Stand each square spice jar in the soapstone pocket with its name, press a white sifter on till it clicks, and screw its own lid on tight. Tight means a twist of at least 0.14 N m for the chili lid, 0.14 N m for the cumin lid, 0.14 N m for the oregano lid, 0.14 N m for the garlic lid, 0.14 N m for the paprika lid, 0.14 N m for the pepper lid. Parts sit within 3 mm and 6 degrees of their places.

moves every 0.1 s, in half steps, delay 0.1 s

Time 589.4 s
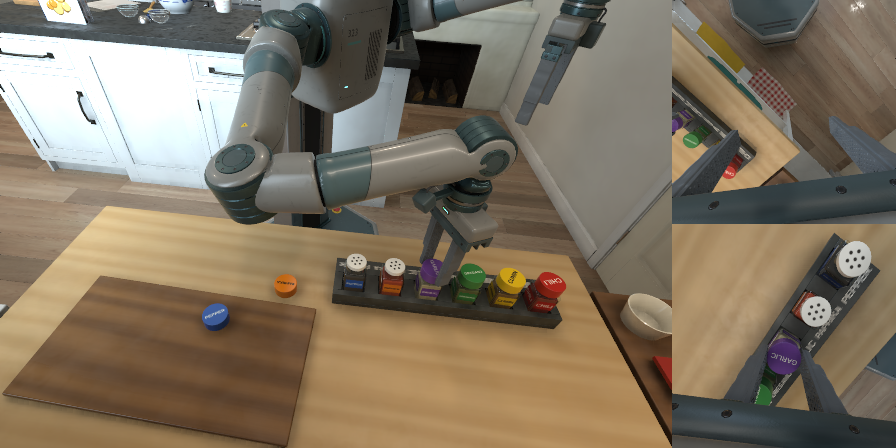C543 R552625357500600500467500594047e469576359 L605572421500600500566500575128e635517500

hold
R500496502500478500500
R500496502500450500500e500488498
R500496502500412500500
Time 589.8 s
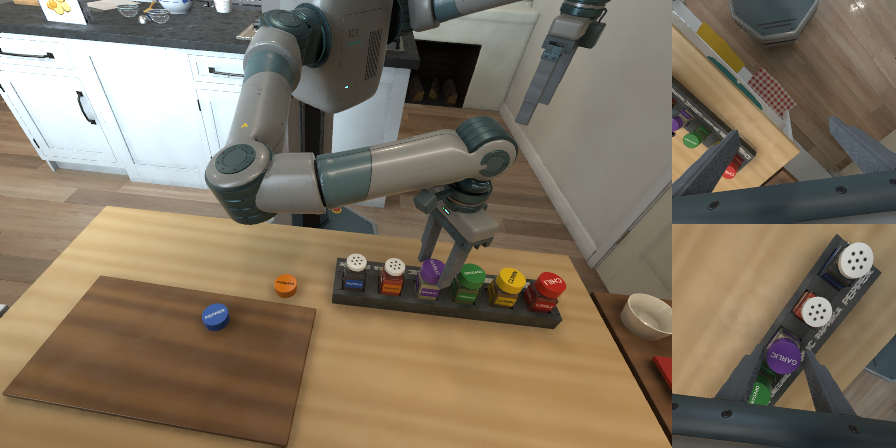C543 R552626357500600500462500592057e469576359 L605572421500600500566500575128e635517500

R500496502500382500500
R500496502500364500500
R500496502500354500500
R500496502500350498500
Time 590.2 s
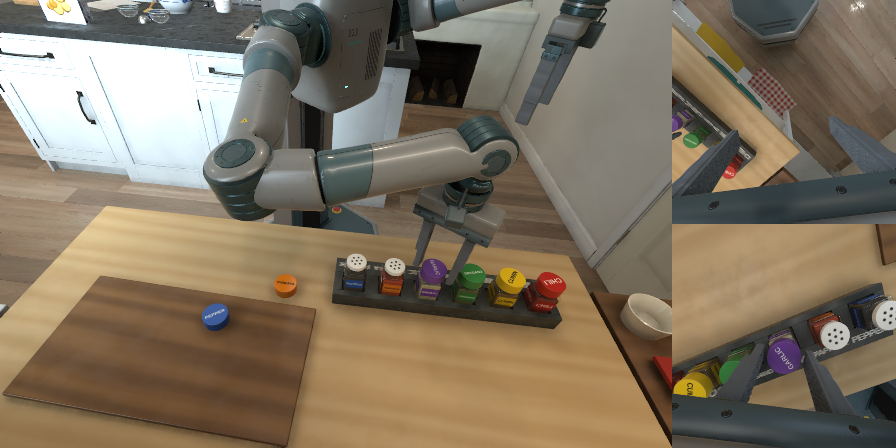C543 R552625357499600500415499552057e469574359 L605572421500600500566500575128e635517500

R500496502500348498500
R498498504500348498500
R498498504500350500500
R500498504500350500500
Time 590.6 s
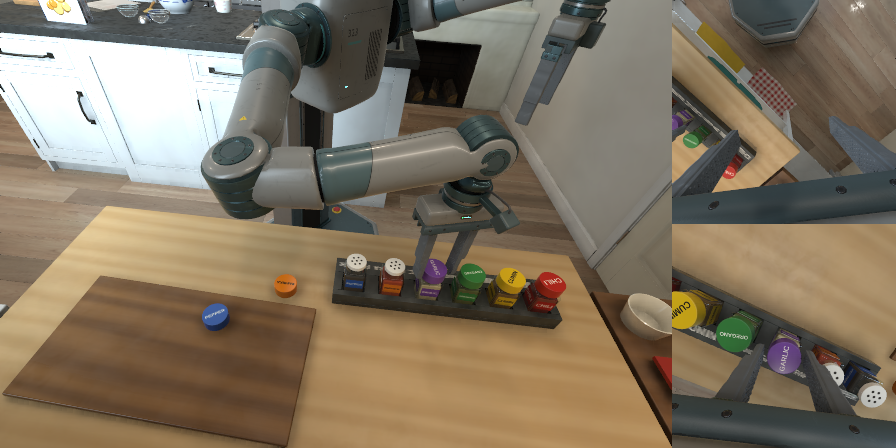C543 R552625357500600500404500472057e469573359 L605572421500600500566500575128e635517500

R500498502500350500500
R500498502500348500500
R500498502500348498500e498486498
R500496502500348498500
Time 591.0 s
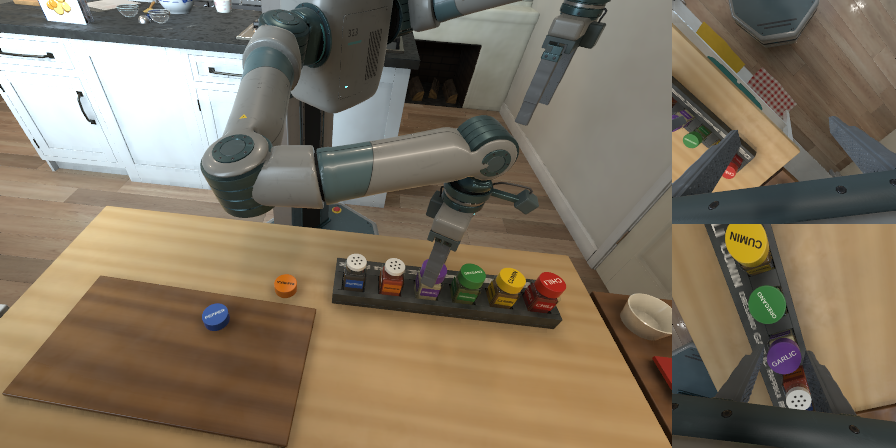C543 R552625357500600500457500410057e469572358 L605572421500600500566500575128e635517500

R500496502500348500500
R500498504500350500500
R500498504500350500500
R500498502500364500500
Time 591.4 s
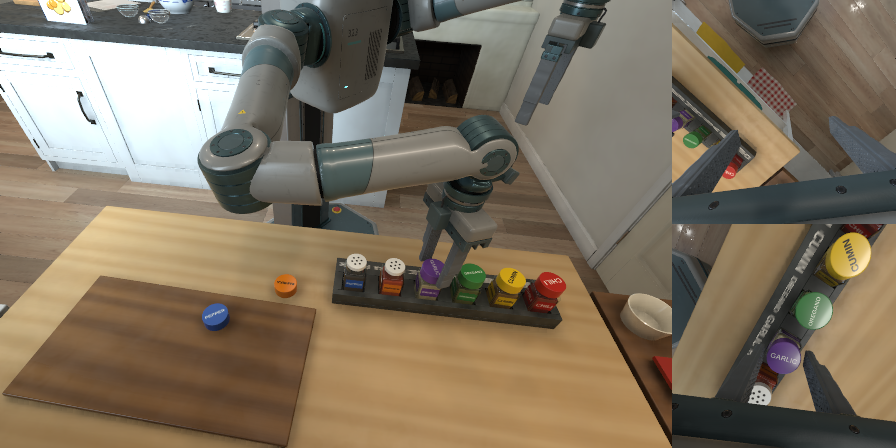C543 R552625357500600500538500407057e468570358 L605572421500600500566500575128e635517500

R500496502500384500500
R500496502500420500500
hold
R500498504500480500500
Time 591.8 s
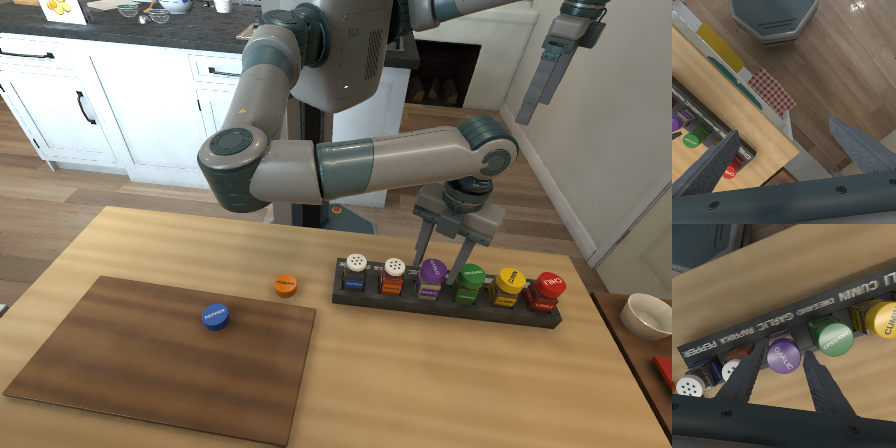C543 R552625357500600500584500445057e468570358 L605572421500600500566500575128e635517500

hold
hold
hold
R500498502500500500460
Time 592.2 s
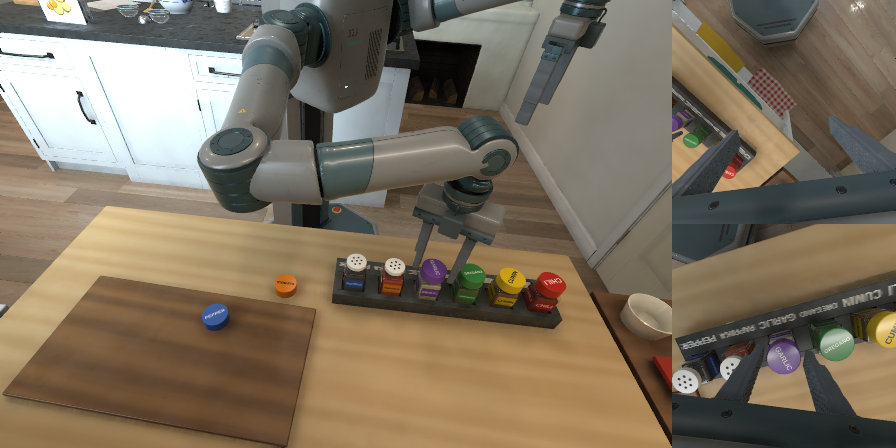C543 R552625357500600500587500450057e468570358 L605572421500600500566500575128e635517500

R500498502500502500460
R500498502500502500460
R500498502500500500490
R500498502500502500490
R500498502498522500490
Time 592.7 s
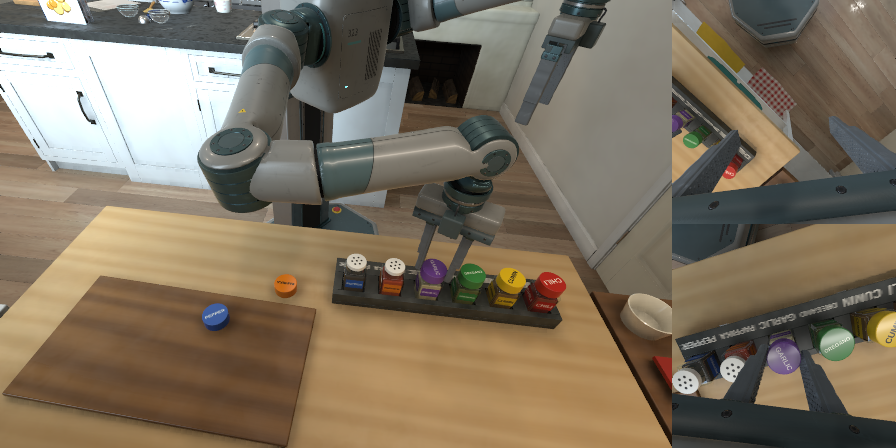C543 R552625357500600500586501449046e468570358 L605572421500600500566500575128e635517500

R500498502498552500500
R500498502498588500500
R500498502500618500500
R498498502500638500500
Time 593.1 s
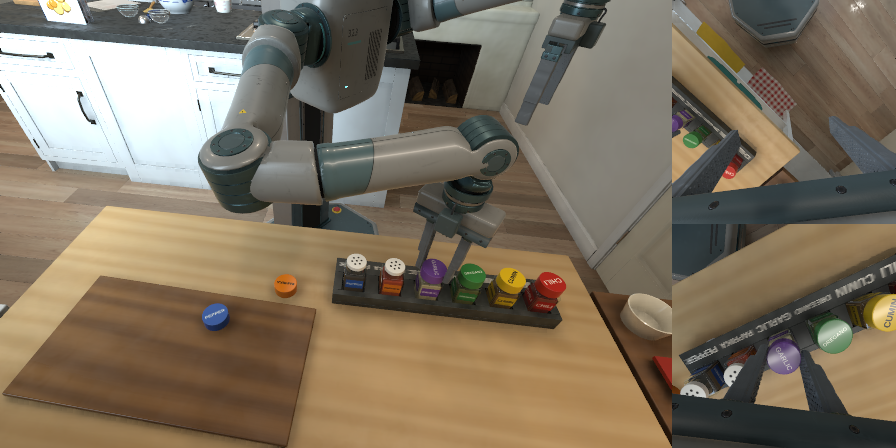C543 R552625357500600500573500431046e468570358 L605572421500600500566500575128e635517500

R498498502500648500500
R498498502498650500500e500502500
R498498502498652500500
R500498502500652500500
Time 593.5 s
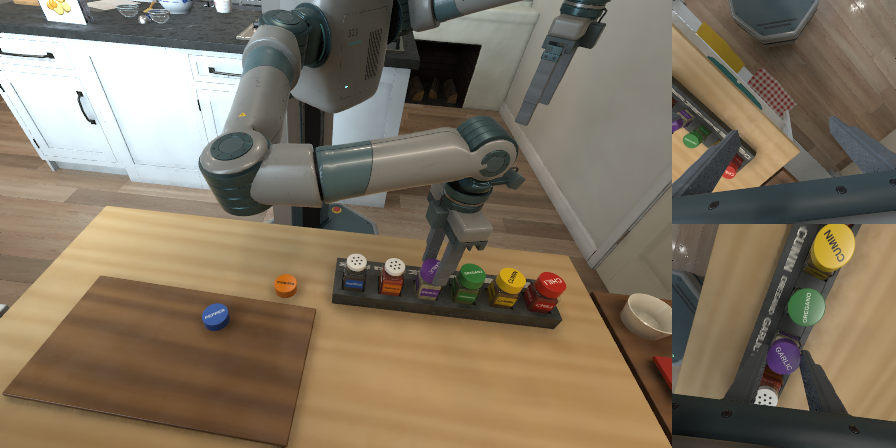C543 R552625357500600500503500400046e468571358 L605572421500600500566500575128e635517500

R500498502500652500500
R500498504500652500500
R500498504500652500500
R500500504500652500500
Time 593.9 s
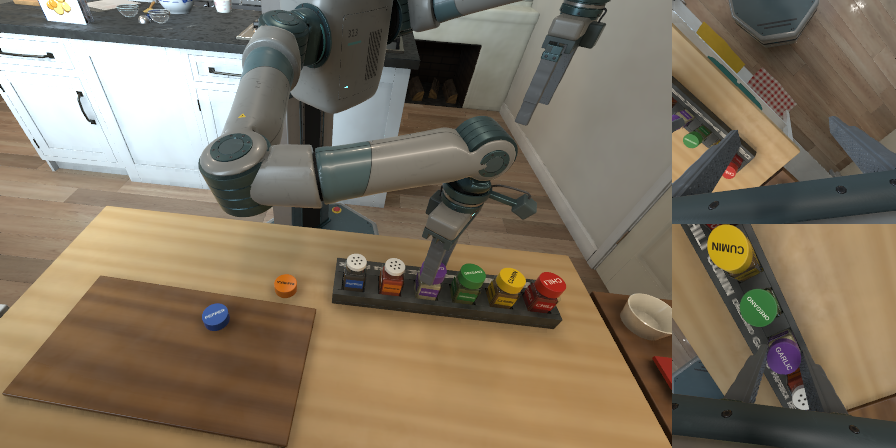C543 R552626357500600500428500431046e468572358 L605572421500600500566500575128e635517500

R500500504500654500500
R500500504500654500500
R500500504500652500500
R502500504500640500500
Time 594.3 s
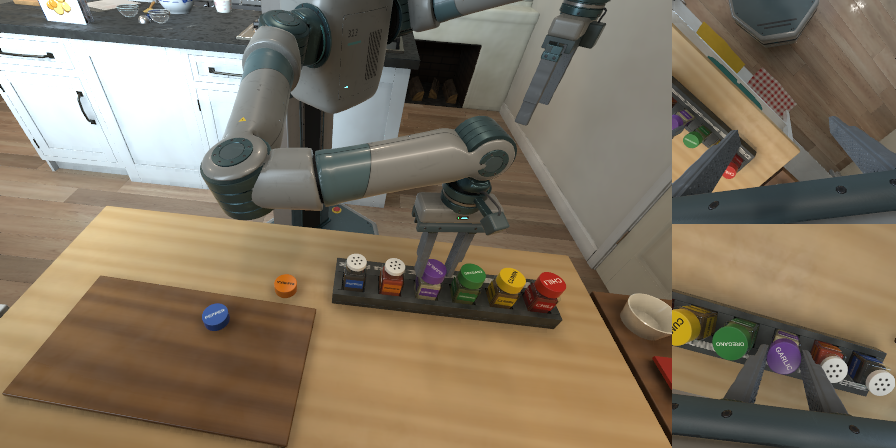C543 R552626357500600500400500508046e468574359 L605572421500600500566500575128e635517500

R502500504500626500500
R502500504500602500500e506506502
R502500504502580500500
R502500504502552498500
